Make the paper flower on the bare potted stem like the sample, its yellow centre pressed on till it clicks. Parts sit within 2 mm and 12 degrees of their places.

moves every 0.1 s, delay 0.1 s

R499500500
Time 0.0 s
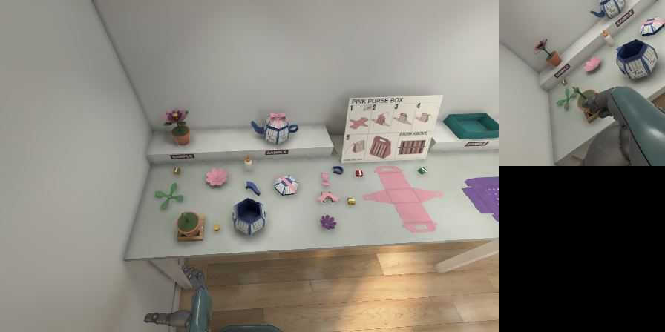C551 R455644271414533538546520586096t515488623i521606624m504606625r487607622l472604602e559631199 E499551

Re502502505
Re504504512
hold
R499501501
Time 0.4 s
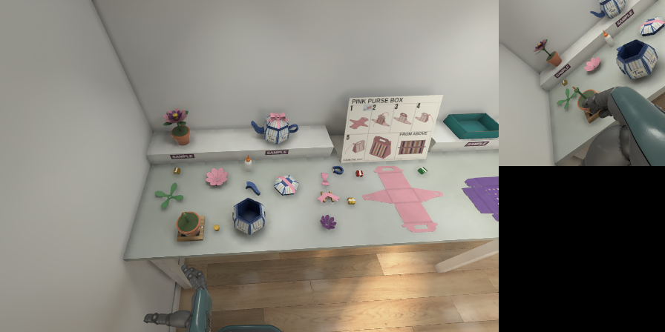C551 R455644271414533539546520586096t515488623i521606624m504606625r487607622l472604602e560631201 E499551

hold
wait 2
B501501507
B504504519
B507508534
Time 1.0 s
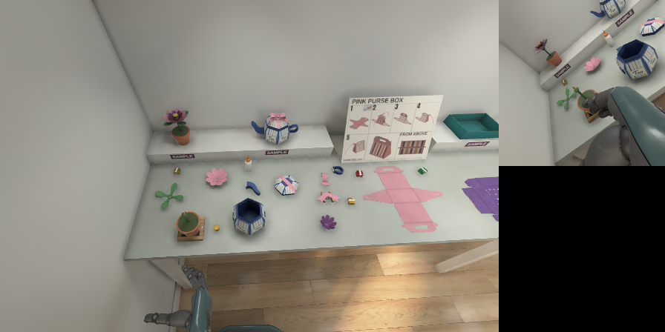C551 R455644271414533539546520586096t515488623i521606624m504606625r487607622l472604602e561632202 E499551

B509511548
B511514559
B512516568
B513517573
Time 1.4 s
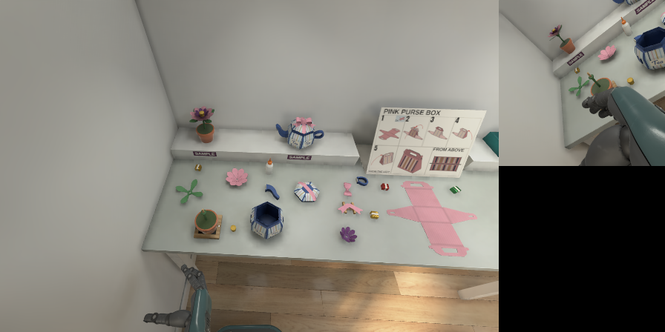C551 R455644271414533539546520586096t515488623i521606624m504606625r487607622l472604602e560632202 E499551

B513517576
B514517574
B513516570
B512515563
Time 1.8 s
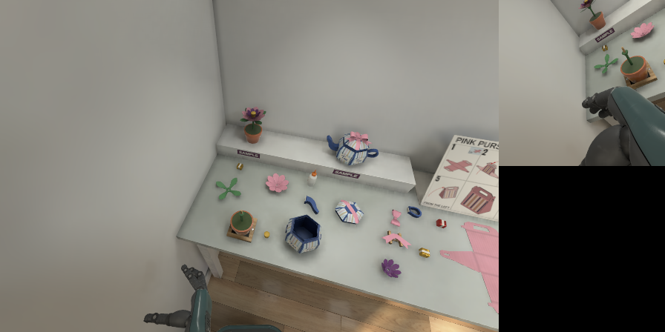C551 R455644271414533539546520586096t515488623i521606624m504606625r487607622l472604602e560632201 E499551

B509512554
B507509542
B505506528
R500500499 B503503513
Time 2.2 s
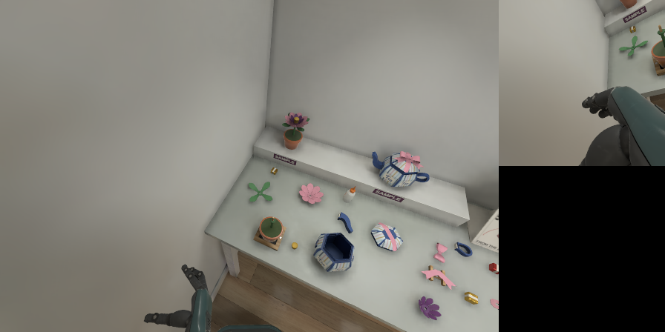C551 R456644271414533538546520586096t515488623i521606624m504606625r487607622l472604602e561631201 E499551

hold
hold
hold
hold
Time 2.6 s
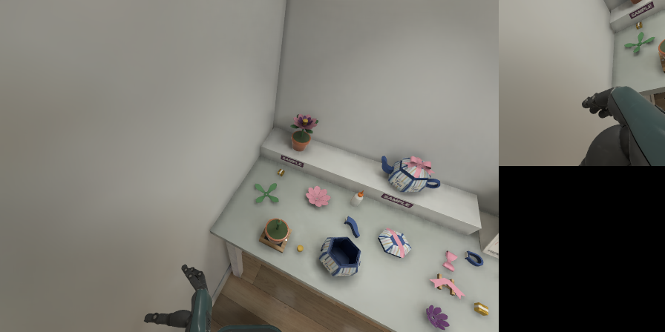C551 R455644271414533539546520586096t515488623i521606624m504606625r487607622l472604602e561632201 E499551

hold
hold
E487504
E460511
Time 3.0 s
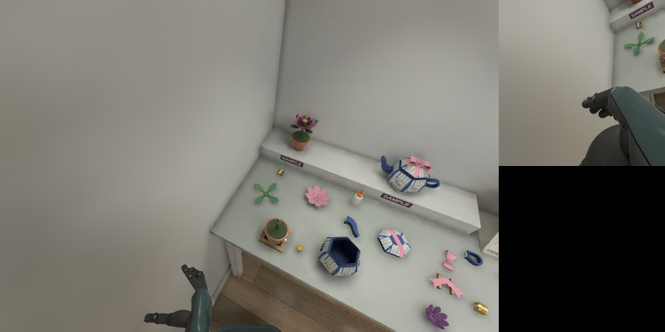C551 R455644271414533538546520586096t515488623i521606624m504606625r487607622l472604602e561632201 E499551

E425521
E393530
E373536
E369537
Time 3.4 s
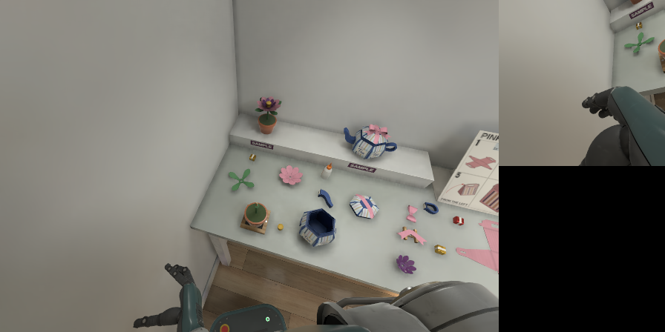C555 R447643260407533516524520595096t515488623i521606624m504606625r487607622l472604602e566630218 E485555

E381534
E408526
E444516
hold
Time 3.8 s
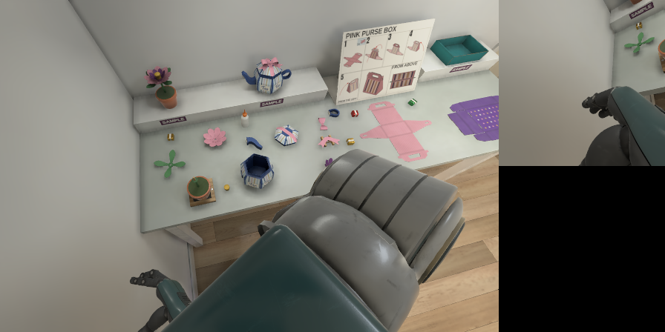C564 R440640231411533468474520594096t515488623i521606624m504606625r487607622l472604602e564628254 E456563

hold
hold
hold
hold
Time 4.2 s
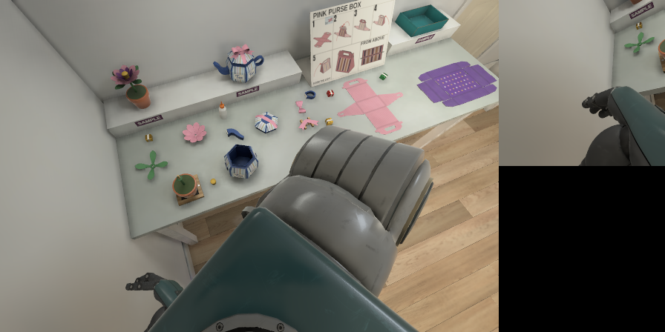C565 R440640226414533460465520592096t515488623i521606624m504606625r487607622l472604602e562627260 E450565

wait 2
Ri499500500m500491500r500498500
Ri497500500m500470494r500475500l501490505
Ri495500500m501448474r501445484l504460505
Ri495500500m502451454r502442458l507438483
Rm502472459r502465448l506450456
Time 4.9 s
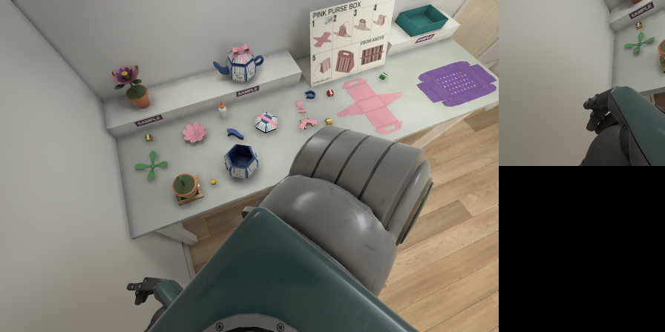C565 R440640226414533460465520592079t515488623i517605624m505560608r488561613l475574609e562627260 E450565

Rm501492477r501489468l503478457
Rl500499478
Rm500500498r501500498l500501494
Rr501500498l501500498
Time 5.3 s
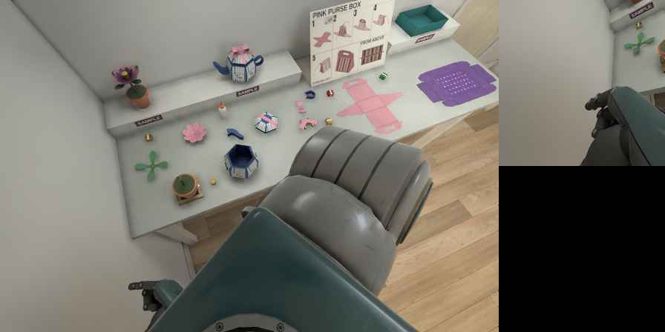C565 R440640226414533460465520592072t515488623i515605624m506544575r490540570l479538563e562627260 E450565

Rr500500498l501500498
Rr500500498
Rr500500498l500500499
Rr500500498l500500499
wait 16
R497500502500500501500
R494499506501500503500
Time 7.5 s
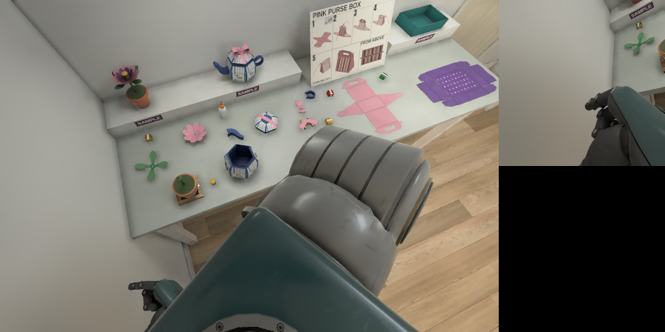C565 R440640226414533460465520592072t515488623i515605624m506544575r490540567l479539560e562627260 E450565

R490499513503499506500e499501506
R486498520504498508500e499501509
R482496527504497510500e497502513
R480494532506495512500e496502518
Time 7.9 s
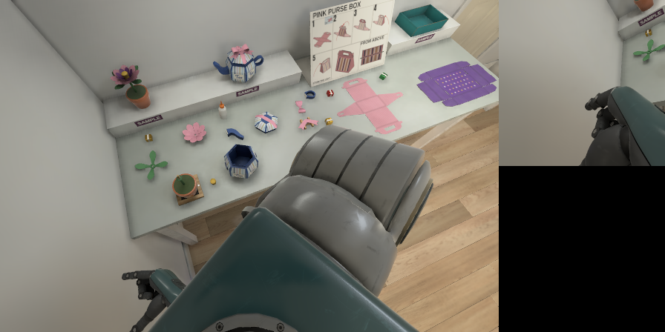C565 R436638233412527460462513591072t515488623i515605624m506544575r490540567l479539560e561628263 E450565

R479494536507493513500e495502521
R479494540509491513500e494502523
R481494543510490511500e494501525
R483495545510488509500e494500526
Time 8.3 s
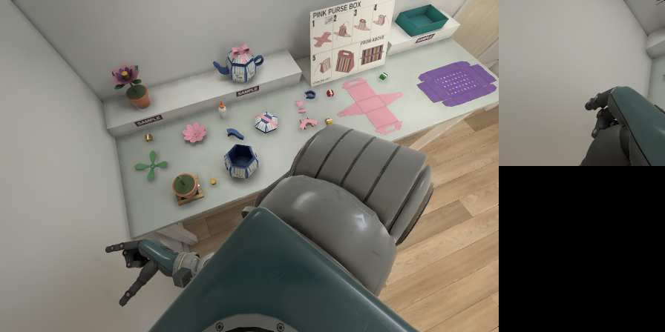C565 R427635248414515452451494587072t515488623i515605624m506544575r490540567l479539560e559628271 E450565

R486498548511486505500e494498528
R490500551512486501500e494497529
R494502554512487497500e495496529
R499504557511488493500e495495528
